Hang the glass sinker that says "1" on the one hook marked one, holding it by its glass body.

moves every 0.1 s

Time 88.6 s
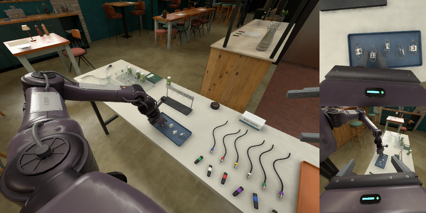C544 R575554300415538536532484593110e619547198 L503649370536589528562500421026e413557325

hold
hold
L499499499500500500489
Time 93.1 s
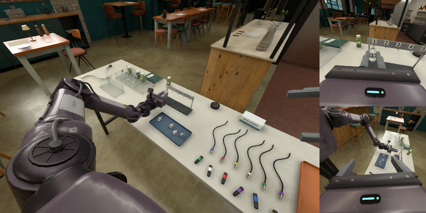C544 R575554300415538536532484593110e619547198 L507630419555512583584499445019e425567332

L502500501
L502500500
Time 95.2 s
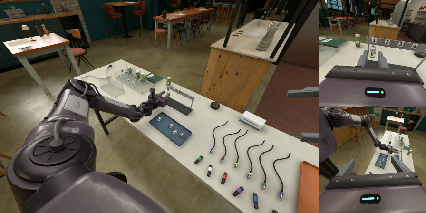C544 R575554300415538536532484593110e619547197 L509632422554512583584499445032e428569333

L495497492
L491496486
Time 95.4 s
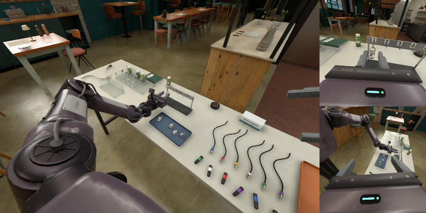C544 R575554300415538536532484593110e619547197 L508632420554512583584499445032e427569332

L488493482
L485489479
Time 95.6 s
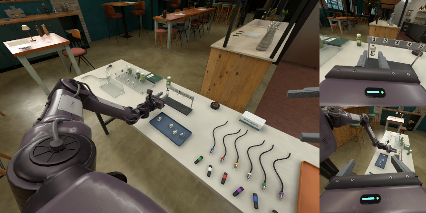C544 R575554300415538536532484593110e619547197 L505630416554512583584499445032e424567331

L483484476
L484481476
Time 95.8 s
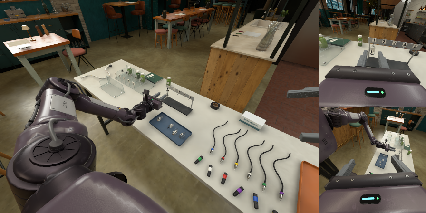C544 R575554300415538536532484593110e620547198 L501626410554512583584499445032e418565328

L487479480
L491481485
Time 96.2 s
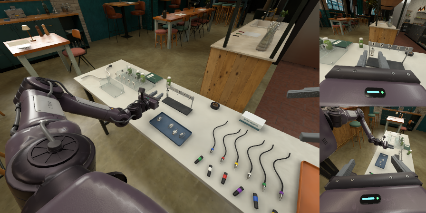C544 R575554300415538536532484593110e620547198 L497619405554512583584499445032e410560322

L498495496
hold
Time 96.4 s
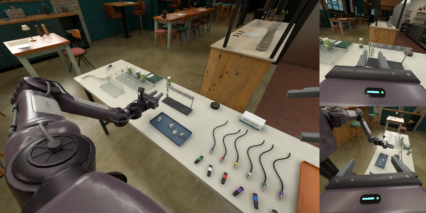C544 R575554300415538536532484593110e620547198 L497619405554512583584499445032e409560321

L500499499
hold
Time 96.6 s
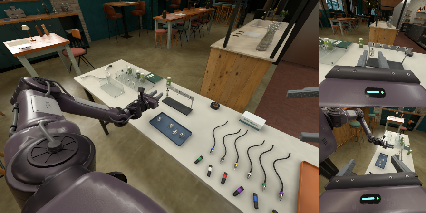C544 R575554300415538536532484593110e620546198 L497619405554512583584499445032e409560321

hold
hold
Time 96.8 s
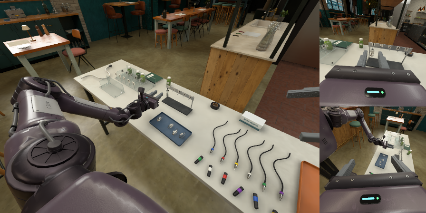C544 R575554300415538536532484593110e620547198 L497619405554512583584499445032e409560321

hold
hold
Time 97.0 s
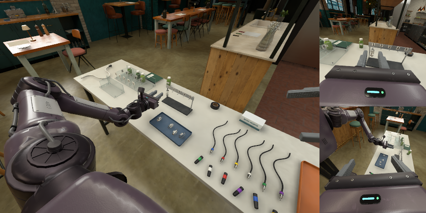C544 R575554300415538536532484593110e620547198 L497619405554512583584499445032e409560321

done
